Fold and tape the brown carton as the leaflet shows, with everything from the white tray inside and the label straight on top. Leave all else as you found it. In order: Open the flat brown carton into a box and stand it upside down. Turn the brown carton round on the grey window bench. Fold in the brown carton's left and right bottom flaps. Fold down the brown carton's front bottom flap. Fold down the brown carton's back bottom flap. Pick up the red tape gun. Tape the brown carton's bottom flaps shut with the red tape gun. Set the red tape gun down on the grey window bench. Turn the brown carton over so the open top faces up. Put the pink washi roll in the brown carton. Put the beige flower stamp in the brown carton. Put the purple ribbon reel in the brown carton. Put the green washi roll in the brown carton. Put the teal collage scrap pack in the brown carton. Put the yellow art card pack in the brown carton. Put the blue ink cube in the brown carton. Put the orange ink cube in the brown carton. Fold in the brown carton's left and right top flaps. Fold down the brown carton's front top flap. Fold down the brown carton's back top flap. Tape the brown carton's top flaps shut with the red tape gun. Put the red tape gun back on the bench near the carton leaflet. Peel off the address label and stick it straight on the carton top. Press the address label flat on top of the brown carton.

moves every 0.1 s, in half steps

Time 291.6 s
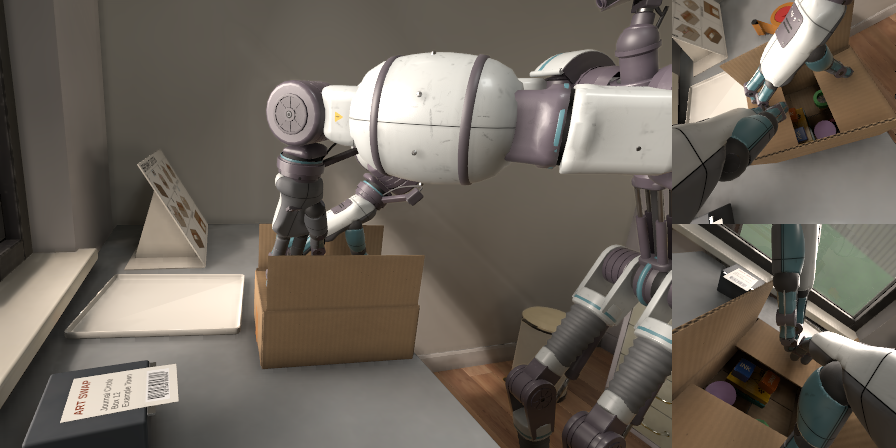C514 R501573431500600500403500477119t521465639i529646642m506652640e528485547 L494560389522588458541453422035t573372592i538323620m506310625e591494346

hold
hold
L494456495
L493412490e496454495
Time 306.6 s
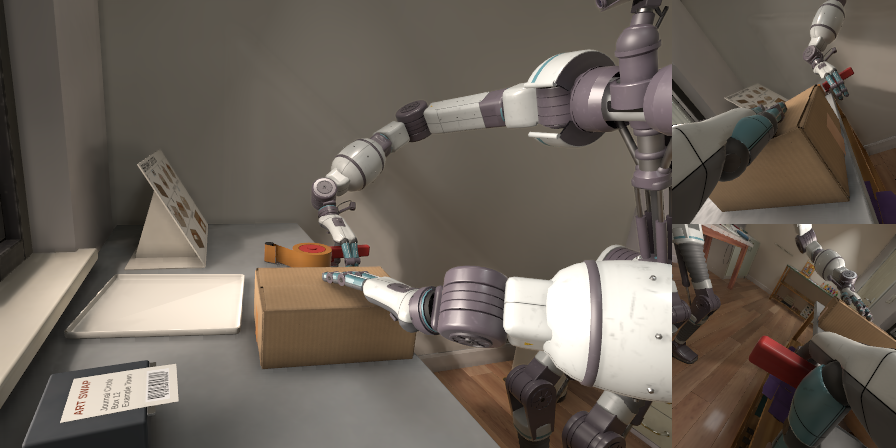C514 R512606531507599485533484407113t521486652i529620654m506619654e568495615 L520589408474590534554543428034t570371592i537323619m506310625e647533326

Rt500509501i500491500m500490500 Lm499508507
Rt500508500i500490500m500489500
Rt500508500i500490500m500489500
Rt500509500i501490500m500489500
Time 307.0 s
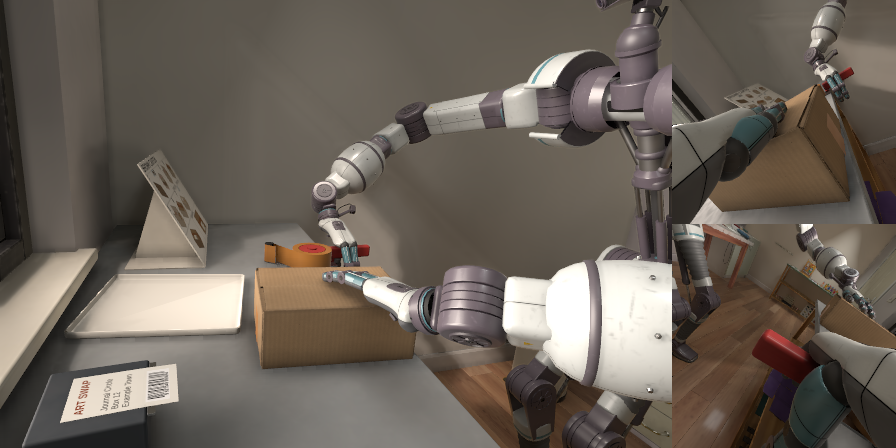C514 R512607530507599485533484407088t521498653i529608654m506605654e568495615 L520589408474590534554543428034t571371592i537323619m506311625e647533326

Rt500510500i501489500m500489500 Lm499507507
Rt500511500i500489500m500489500 Lt500501501
R496502498t500511500i500489500m500489500 Li500505506
Rt500511500i500489500m500489500 Lt499501501m499506508
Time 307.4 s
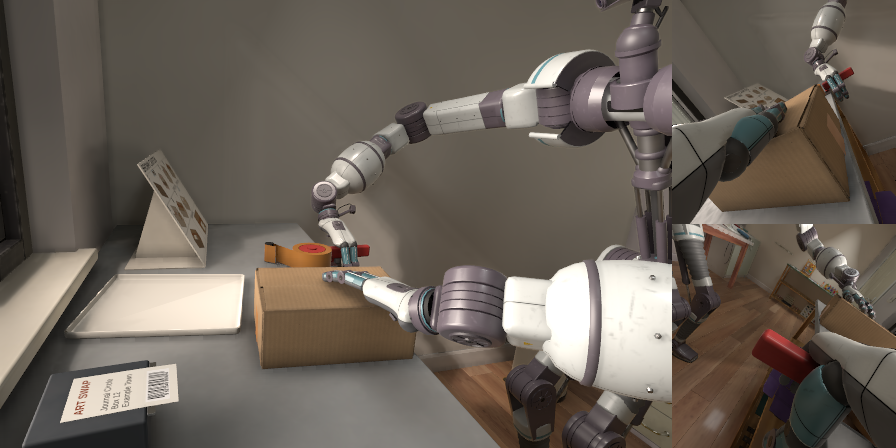C514 R512607530507599485533484407061t521511653i530594654m506591654e567495615 L520589408474590534554543428034t570372592i537323619m506311625e647533326

Rt500511500i500489500m500489500
Rt500511500i500489500m500489500 Li500505506m499508509
Rt500511500i500489500m500495500
Rt499506500i500499500 Lt500500501m499508509
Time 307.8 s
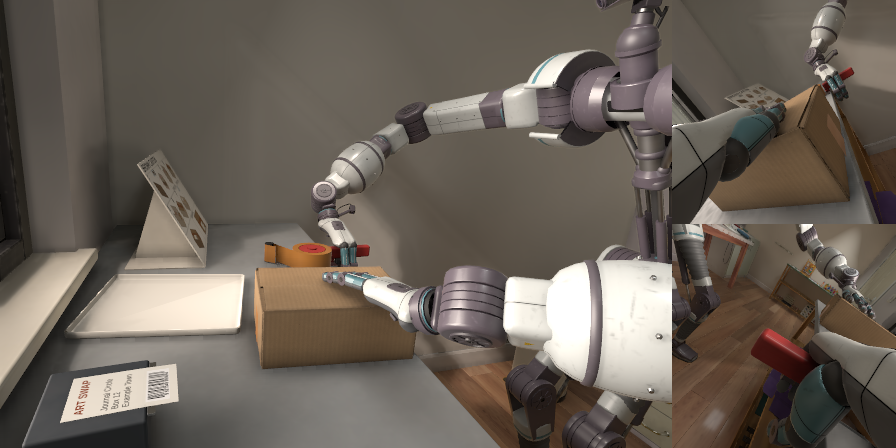C514 R512607530507599485533484407034t521524653i530580655m506578654e567495615 L520589408474590534554543428035t569372592i538323620m506310626e647533326

Rt496480500i500489498m500486494 Li500504505
Rt496479501i501485495 Lt499500501
Rt497483500m501487493 Lt497500501i500503504m500507508
Rt498490500i500486494m501487492 Lm500507507
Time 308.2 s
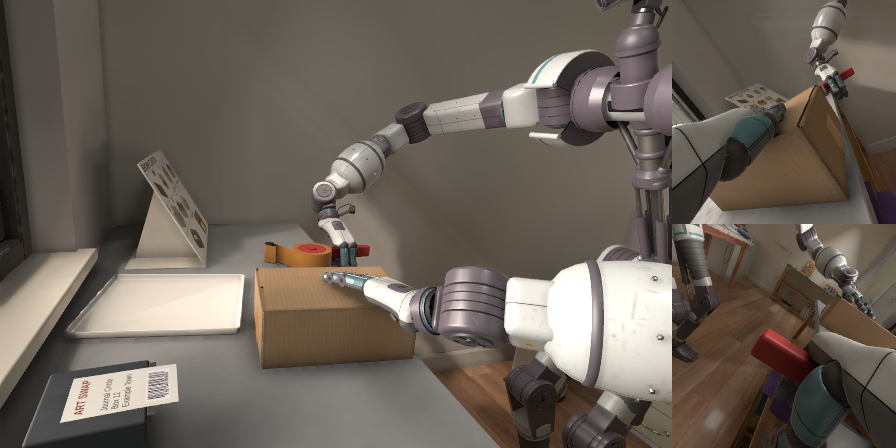C514 R512607530507599485533484407038t518507654i531565650m506565648e567495615 L520589407474590534554543428034t569371592i538322620m506310626e647533326

Rt498491499i499487493m501488491 Li500504505m500506506
Rt498492499i498487492m500488491 Lt499500501
Rt499493499i498488492m499489490 Lm499508508
Ri499491493m498490490
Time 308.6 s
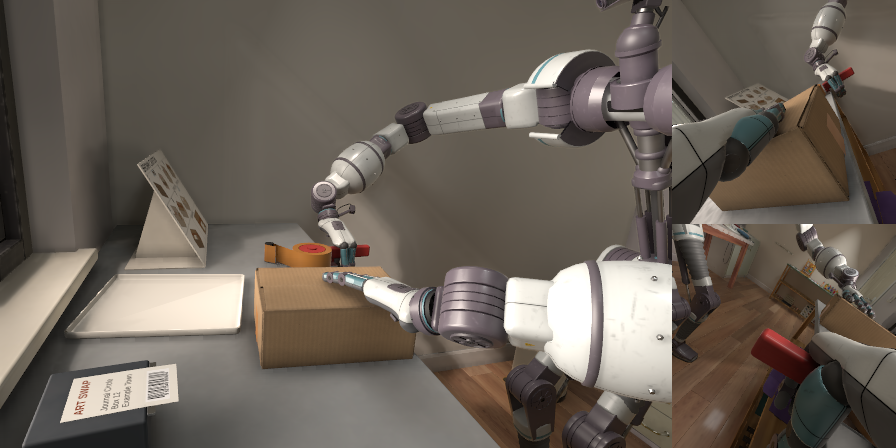C514 R512607530507599485533484407032t516497653i529549641m507549636e567495615 L520589407474590534554543428034t568371592i538322620m506310625e647533326

Ri500494495m501490490
Ri500497496m501491489 Li499504504m500508508
Ri500498496m502494490
Ri499498496m501497493 Li500504503
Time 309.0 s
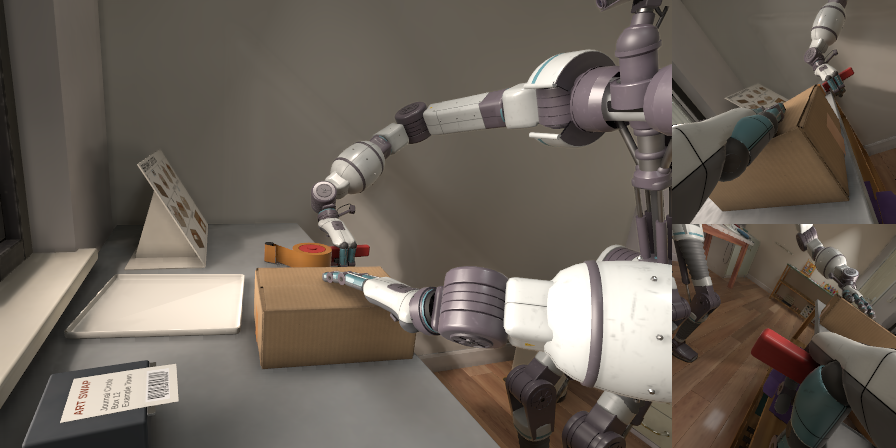C514 R512607530507599485533484407026t515494653i529543635m507538624e567495615 L520589407474590534554543428034t568371592i537322619m506310625e647533326

Rt500501500i500500498m500501497 Lt499500500i500504503m500508509
Rt499500500i500500497m500499495 Li500505504
Ri500498496m500499495 Li500505505
Ri499497495m500499494 Lt499500501i500504504
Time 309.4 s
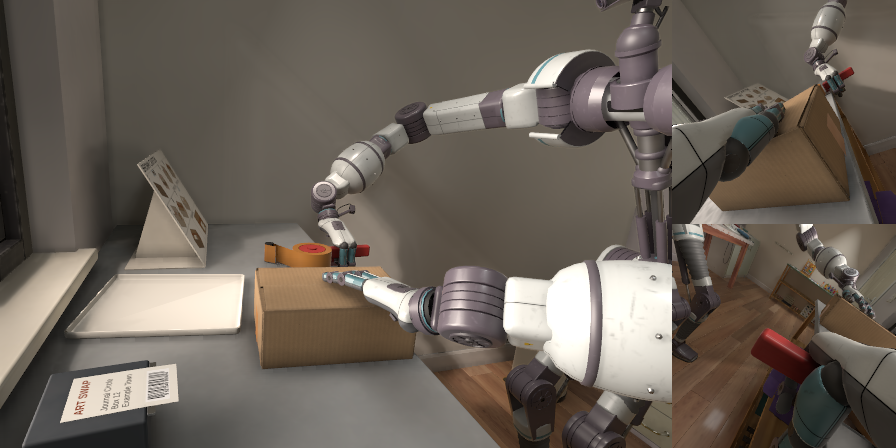C514 R512607530507599485533484407024t515494653i529541630m508536616e567495615 L520589407474590534554543428034t568371591i538323619m506310625e647533326

Ri499497495m500500495 Li500503503
Ri500498495m500501495
Ri500499496m500501495 Lm500509509
Ri500499496m500501495 Li500502503
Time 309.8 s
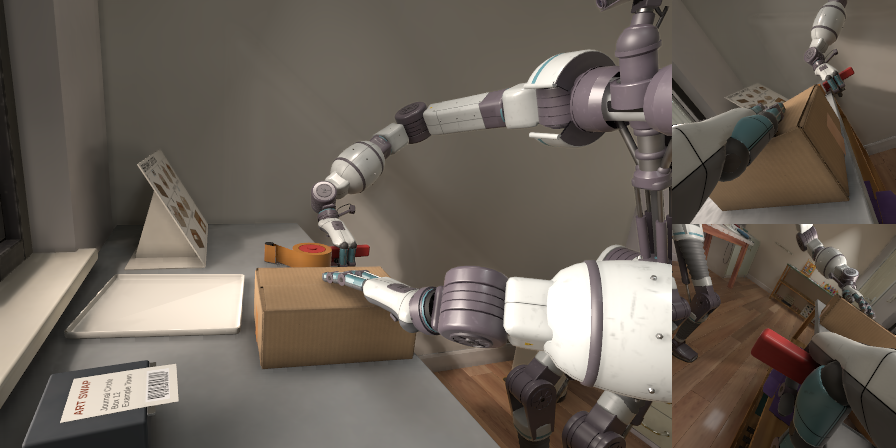C514 R512607530507599485533484407023t515494653i528538624m508537610e567495615 L520589407474590534555543428034t568370591i538323618m506310625e647533326

Ri500499496m500501495
Ri500500496m500501495 Li499503504
Ri500500496m500501496 Lt499501502i499504505
Ri500500496m500501496 Li499506506m499509510
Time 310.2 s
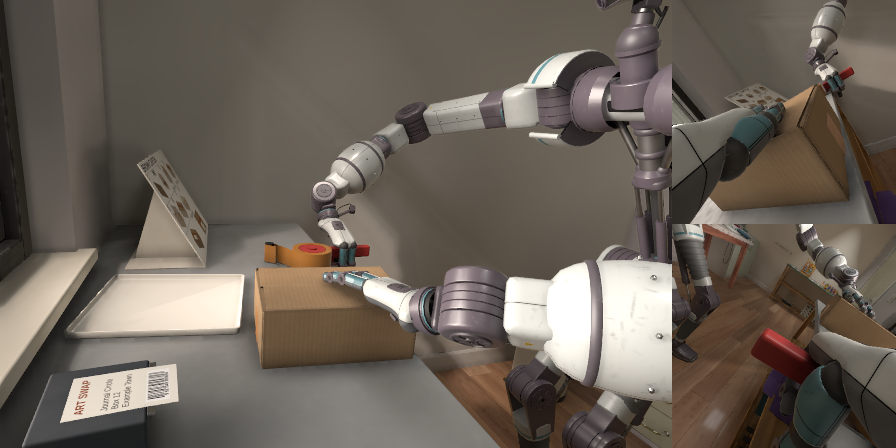C514 R512607530507599485533484407023t515494653i528538618m508539602e567495615 L520589407474590534555543428034t568371591i538323619m506310625e647533326

Ri500499496m500502496 Li499505506
Ri501501497m500504498
Ri500500496m500502496 Lt499500501i499505506m500509509
Ri500500495m500501495 Li500504505
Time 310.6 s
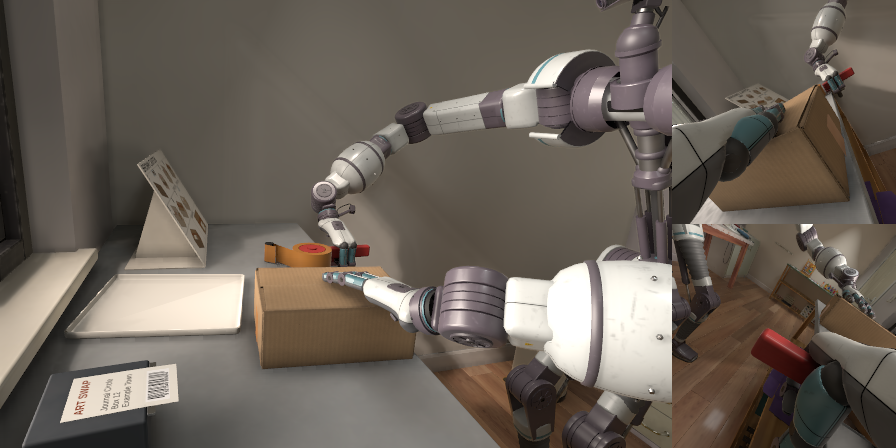C514 R512607530507599485533484407025t515494653i528538612m508542597e567495615 L520589408474590534554543428033t568371592i537323620m506311626e647533326

Ri499500495m500501495
Ri500500495m500502496
Ri500500495m500502496
Ri500500495m500502496
